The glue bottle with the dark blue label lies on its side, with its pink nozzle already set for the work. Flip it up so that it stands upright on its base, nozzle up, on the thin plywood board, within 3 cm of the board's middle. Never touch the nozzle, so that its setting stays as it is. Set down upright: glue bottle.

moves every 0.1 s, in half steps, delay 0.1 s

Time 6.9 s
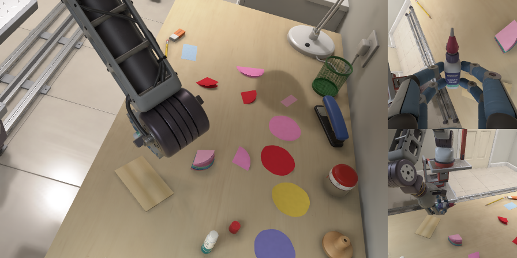C549 R501644368493578562568549446025t518480646i518521647m482520647r482481646e443548383

R490508458527514454500
R491512463523516452500
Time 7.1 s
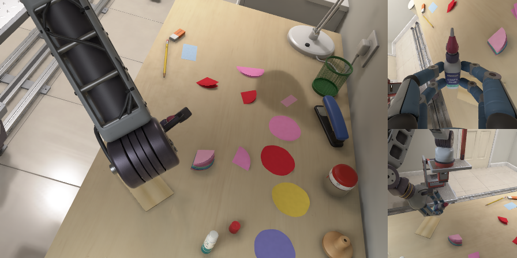C549 R501644363508570571573544448025t518480646i518521647m482520647r482481646e439551376

R491514467517518451500
R491516470511520450500
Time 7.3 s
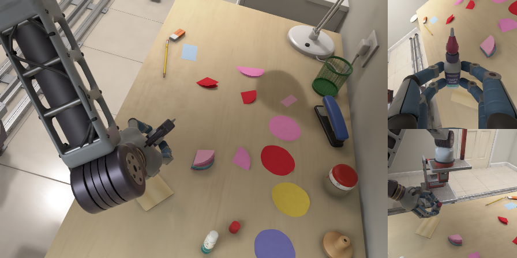C549 R500645359524561575577535447025t518480646i518521647m482520647r482481646e435552371

R492516474509520450500
R494522477507520454500
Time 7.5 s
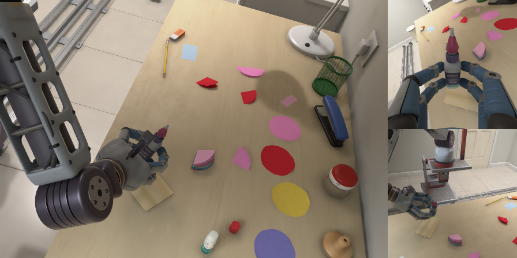C549 R500646356540552576578523442025t518480646i518521647m482520647r482481646e431553367

R495524482501518460500
R494526485499514471500
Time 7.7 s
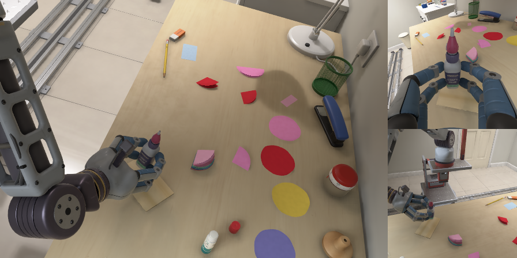C549 R500648353554542573577511437025t518480646i518521647m482520647r482481646e428556363

R496528488498508484500
R498526494
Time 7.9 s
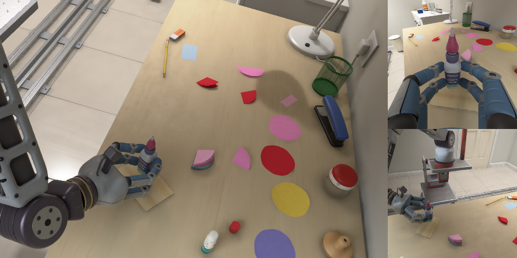C549 R499650352563535570574502433025t518480646i518521647m482520647r482481646e427558361

R500510497
hold
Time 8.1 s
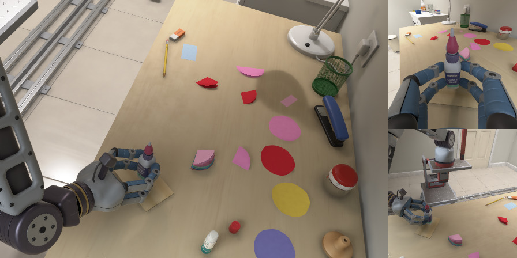C549 R499653351564534569573500432025t518480646i518521647m482520647r482481646e427560359

hold
R500502500
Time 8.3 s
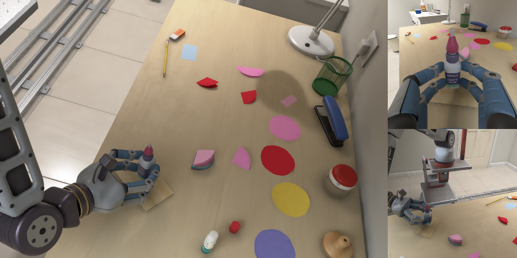C549 R499654351564534569573500432025t518480646i518521647m482520647r482481646e427560359

R499514498
R498526497
